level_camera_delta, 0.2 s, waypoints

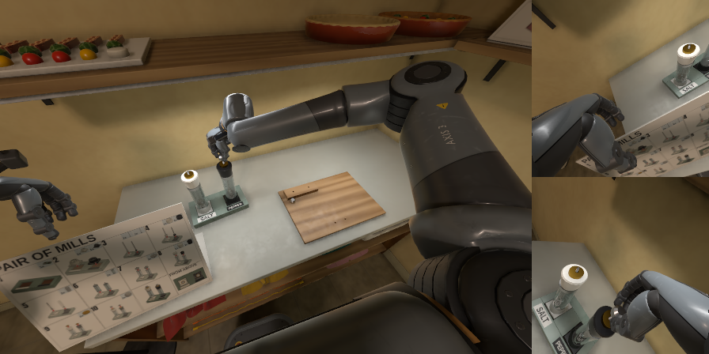R -155 404 479, -1 100 1, -72 -1 70, 17, tips 17 30 123, 25 64 124, 6 62 124, -14 43 56. L -448 346 191, 18 94 -30, 50 -35 -79, 59, tips 17 -9 124, 27 -85 125, 6 -85 125, -16 -85 121. Base. Head -16 47. Camera 683, 0 73 68, 100 0 0

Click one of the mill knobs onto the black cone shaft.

R502500500500500500486t501510497i500494498m500495498r500500501 L500500500500500500501t500500500i500500500m500500500r500500500 B500500500
